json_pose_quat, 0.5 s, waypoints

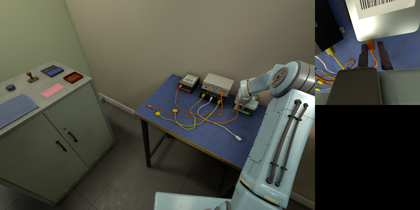R 655 -222 59, 29 -14 -95, -46 -89 0, 22. Base. Camera 21 192 679, 70 6 -71, 9 -100 0
{"arm": {"position": [0.655, -0.222, 0.059], "rotation": [0.037, 0.959, -0.232, 0.158], "gripper": 0.022}, "base": [0.000, 0.000, 0.000]}

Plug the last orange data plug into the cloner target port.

{"arm": {"position": [0.643, -0.177, 0.106], "rotation": [0.033, 0.964, -0.208, 0.161], "gripper": 0.029}}
